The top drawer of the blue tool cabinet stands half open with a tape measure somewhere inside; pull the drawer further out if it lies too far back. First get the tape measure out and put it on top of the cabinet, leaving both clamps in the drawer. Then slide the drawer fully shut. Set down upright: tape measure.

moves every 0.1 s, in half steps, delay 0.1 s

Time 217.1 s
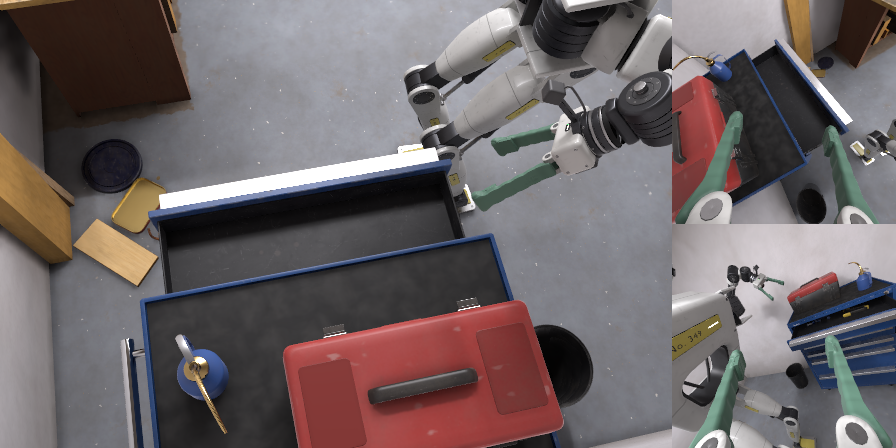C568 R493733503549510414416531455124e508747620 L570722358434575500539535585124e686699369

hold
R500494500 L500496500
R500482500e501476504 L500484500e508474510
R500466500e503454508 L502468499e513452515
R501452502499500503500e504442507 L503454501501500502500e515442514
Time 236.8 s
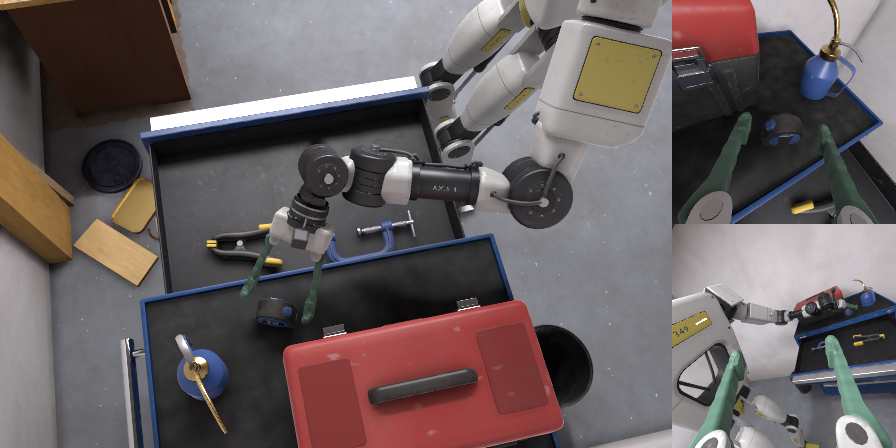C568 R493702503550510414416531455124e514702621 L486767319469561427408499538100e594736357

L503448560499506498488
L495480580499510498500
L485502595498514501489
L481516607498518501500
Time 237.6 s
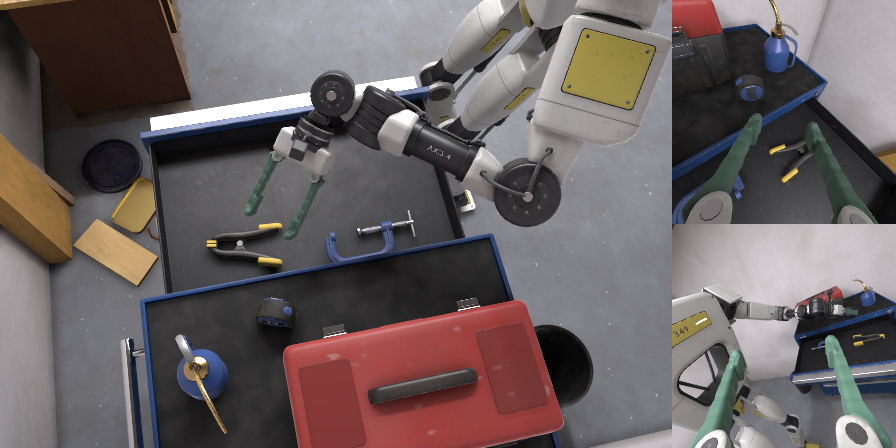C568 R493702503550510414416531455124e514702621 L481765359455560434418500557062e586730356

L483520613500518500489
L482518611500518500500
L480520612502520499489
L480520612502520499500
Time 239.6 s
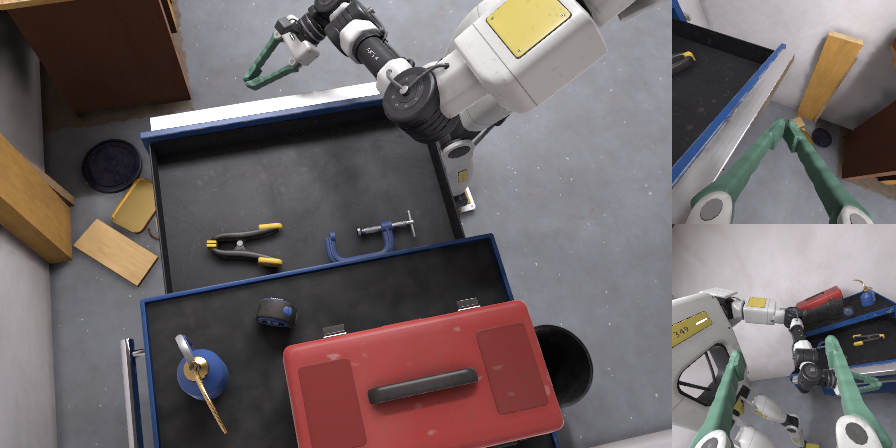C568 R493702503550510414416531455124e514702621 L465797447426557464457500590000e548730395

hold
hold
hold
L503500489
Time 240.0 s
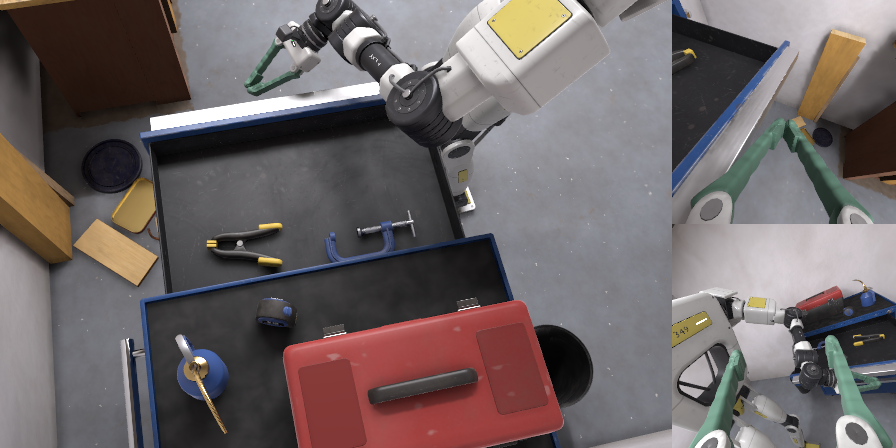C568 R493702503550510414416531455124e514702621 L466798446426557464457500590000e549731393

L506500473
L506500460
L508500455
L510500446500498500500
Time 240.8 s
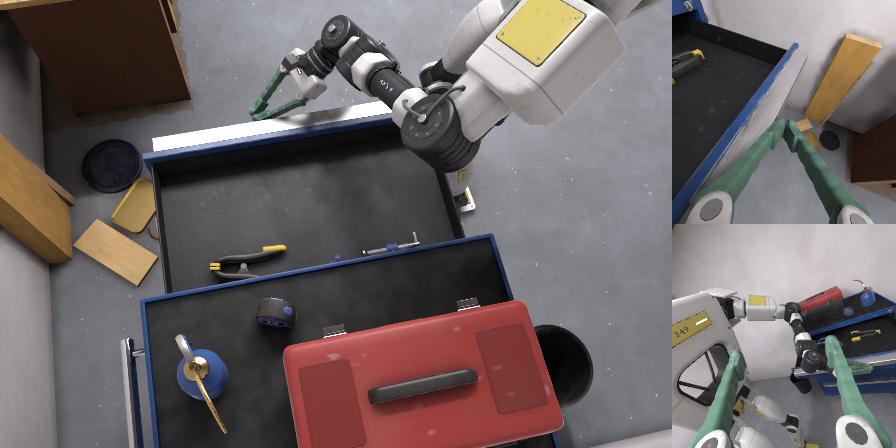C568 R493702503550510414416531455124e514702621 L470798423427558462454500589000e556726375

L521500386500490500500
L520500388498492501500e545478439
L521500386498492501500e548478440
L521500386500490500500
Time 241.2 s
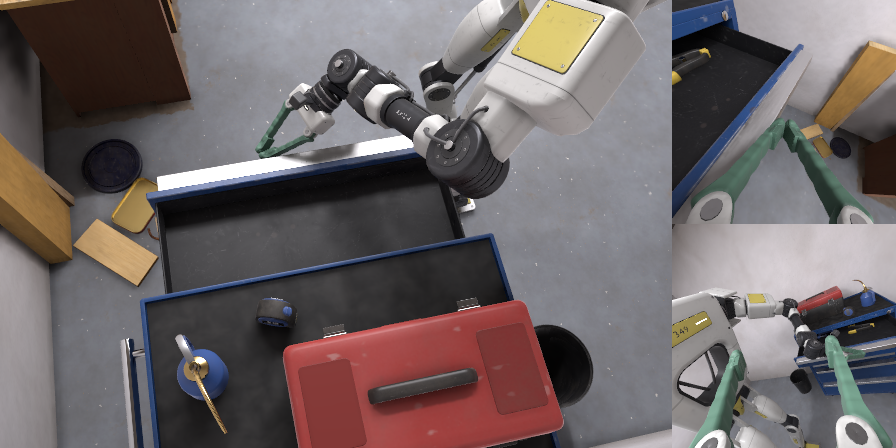C568 R493702503550510414416531455124e514702621 L475798400429557459449500586000e566721362

L521502386500490500500
L521502386498490501500
L523500385498490501500
L522500387500490500500
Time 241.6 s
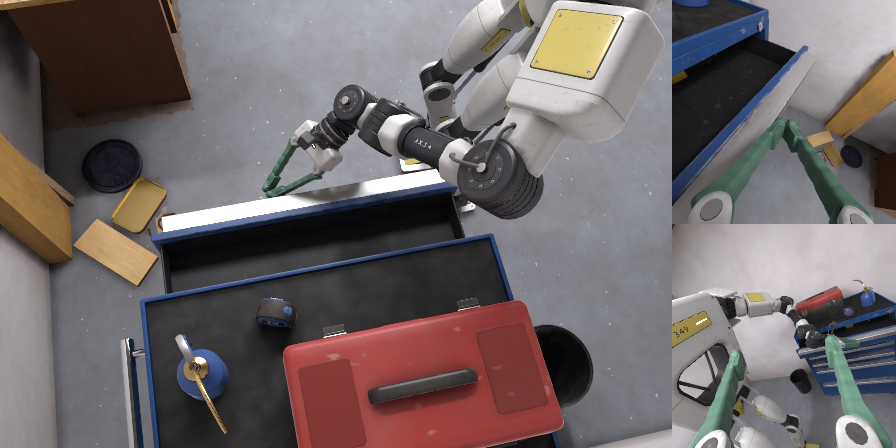C568 R493702503550510414416531455124e514702621 L479798378432557455444500583000e576716352

L521500392500490500500
L519500405498492501500
L516500421498494501500
L513500443
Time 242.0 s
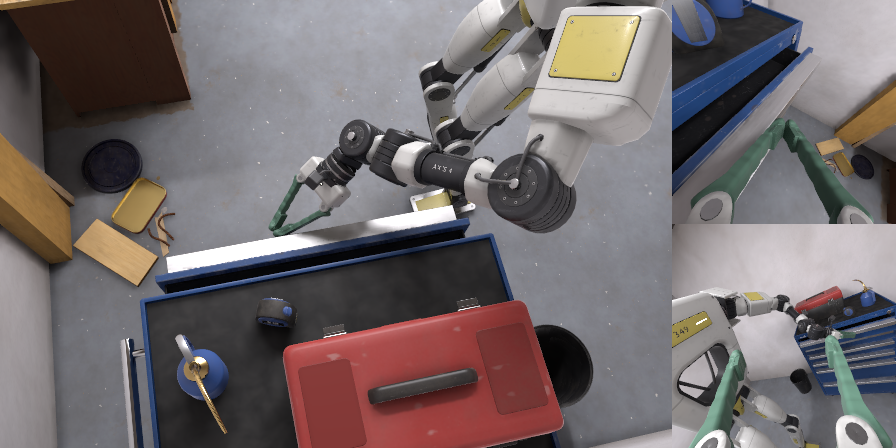C568 R493702503550510414416531455124e514702621 L483798359434557452441499580000e585712345

L509500457499496498500
L507500464
L506500466
L506500468
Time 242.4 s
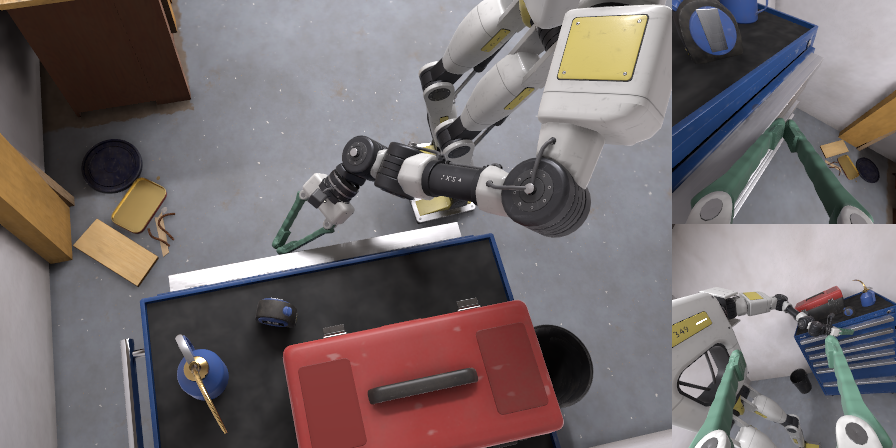C568 R493702503550510414416531455124e514702621 L485798351435558450439500579000e589711343

L503500478
L502500487
hold
hold
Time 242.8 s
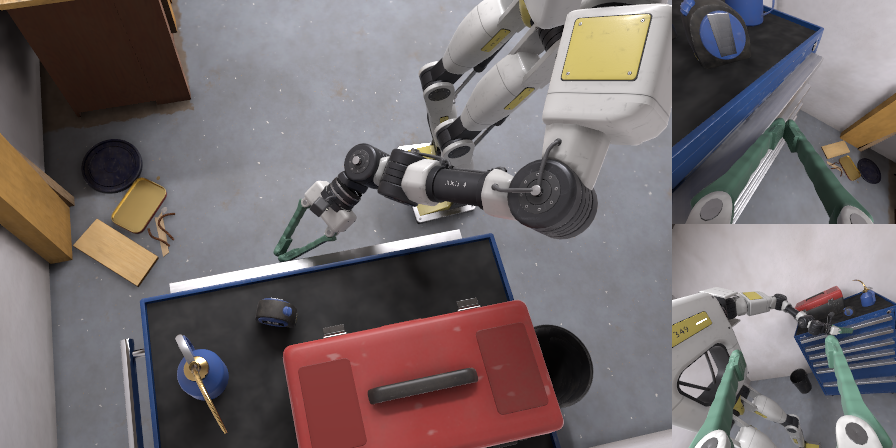C568 R493702503550510414416531455124e514702621 L485798349435558451440500580000e590710342

hold
L503496508498498501510
L504492530498498501538
L503482566
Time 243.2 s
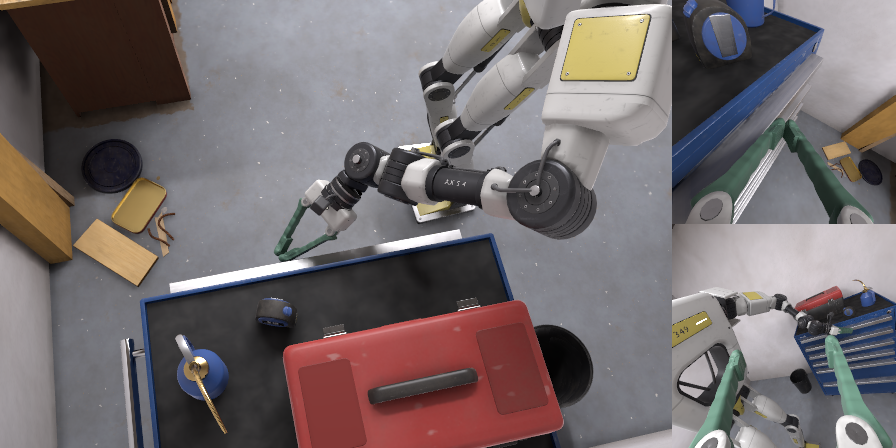C568 R493702503550510414416531455124e514702621 L486798352435557450439500579000e589710343

L505470585500500500540
L507460590500500500540
L508456582500500500540
L506462561500498500540
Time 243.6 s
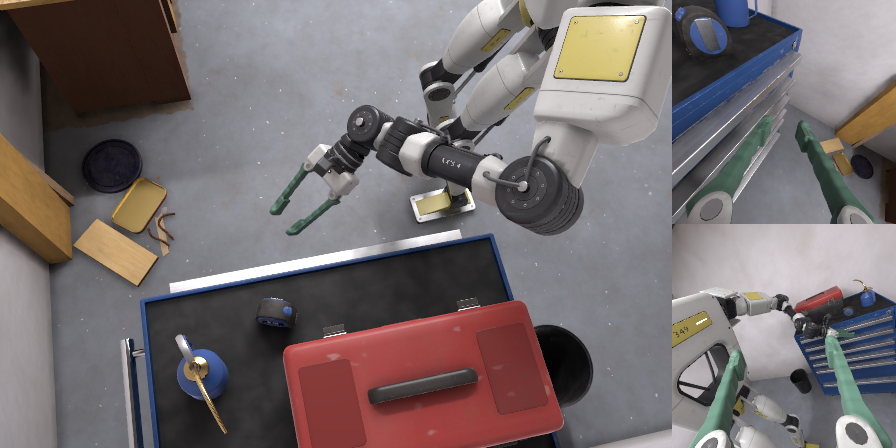C568 R493702503550510414416531455124e514702621 L487790369435557450439500579053e585712345

L502474539500500500540
L503490520500500500540
L500496506500500500540
L500500500500500500528
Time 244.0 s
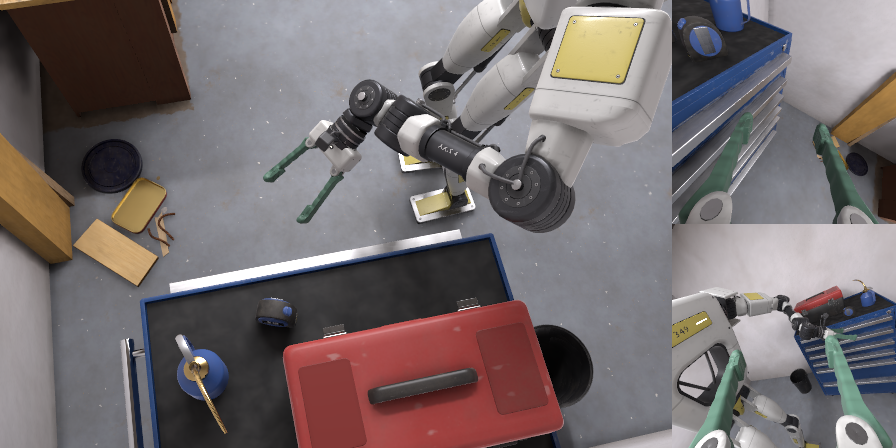C568 R493702503550510414416531455124e514702621 L487786375435557450439500579110e584714346

hold
hold
hold
hold
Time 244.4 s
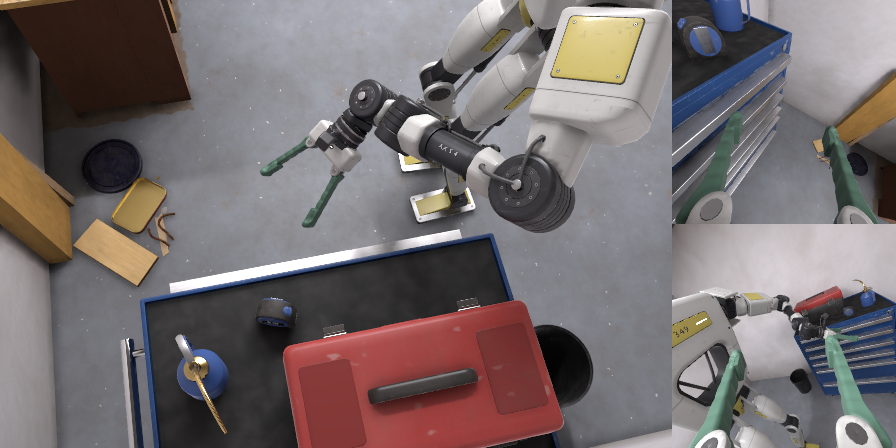C568 R493702503550510414416531455124e514702621 L487787375435557450439500579124e584713346

hold
hold
hold
hold
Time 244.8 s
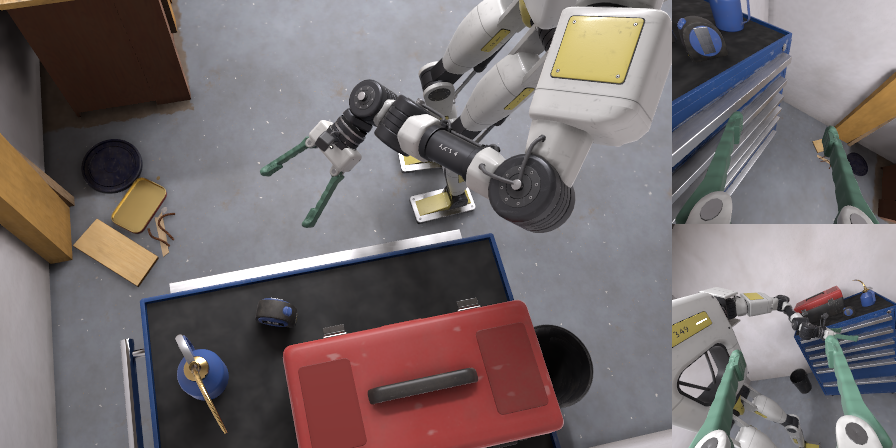C568 R493702503550510414416531455124e514702621 L487786375435557450439500579124e584713346

hold
hold
hold
hold
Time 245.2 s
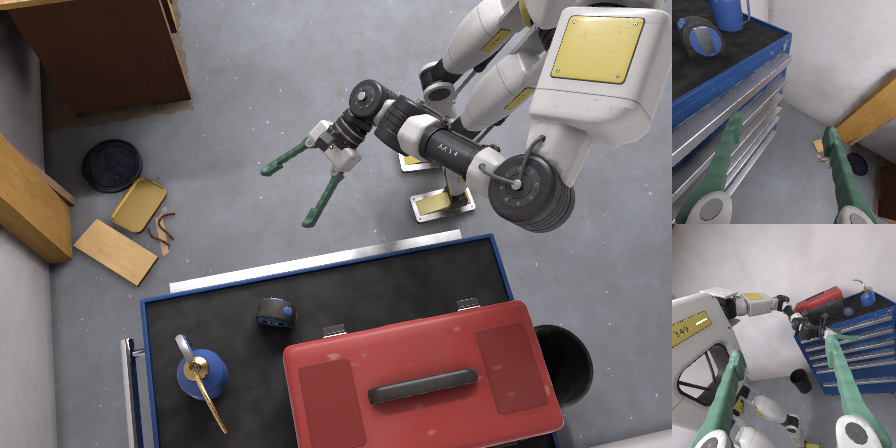C568 R493702503550510414416531455124e514702621 L487786375435557450439500579124e584713346

done
